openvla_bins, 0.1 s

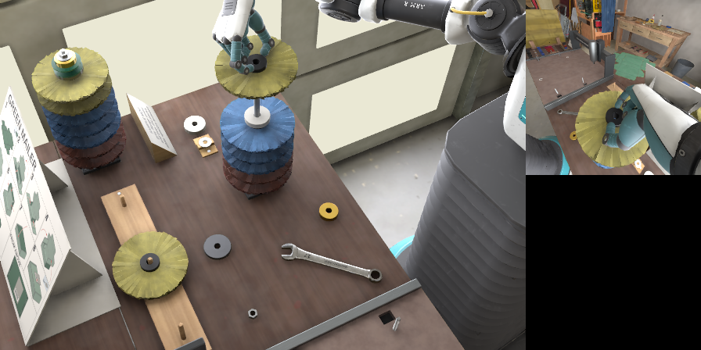R -6 -205 1241, 42 74 53, -53 67 -51, 20, tips 17 24 106, 17 73 108, 6 46 62, -10 43 56, -22 42 50. Base. Camera 1242, 0 -59 -81

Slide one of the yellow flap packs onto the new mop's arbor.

128 130 131 128 128 128 12 128 128 128 128 128 128 128 128 128 128 128 128 128 128 128 128 128 128
